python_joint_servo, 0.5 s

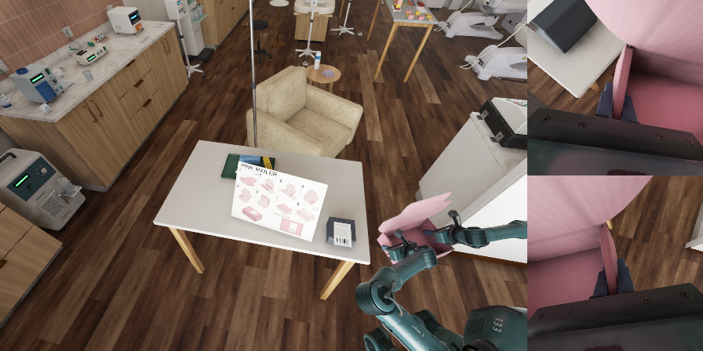R joints 91 43 -85 124 -119 90 -99, 470 -138 921, 55 -1 -84, -2 -100 0, 9. L joints 114 33 -109 121 -110 73 -89, 472 93 920, 55 -2 -83, -3 -100 0, 9. Torso joints 287. Base. Camera 239 744 1929, 61 -21 -76, -33 -94 0
right.servo_j([1.592, 0.756, -1.479, 2.165, -2.073, 1.565, -1.729])
right.gripper.move(0.009)
left.servo_j([1.988, 0.576, -1.911, 2.107, -1.923, 1.266, -1.559])
left.gripper.move(0.009)
torso.move(0.287)
base.move(0.000, 0.000, 0.000)

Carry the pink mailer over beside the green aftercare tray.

right.servo_j([1.592, 0.756, -1.479, 2.163, -2.072, 1.565, -1.733])
right.gripper.move(0.007)
left.servo_j([1.988, 0.573, -1.911, 2.105, -1.924, 1.268, -1.559])
left.gripper.move(0.007)
base.move(-0.010, 0.024, -0.031)
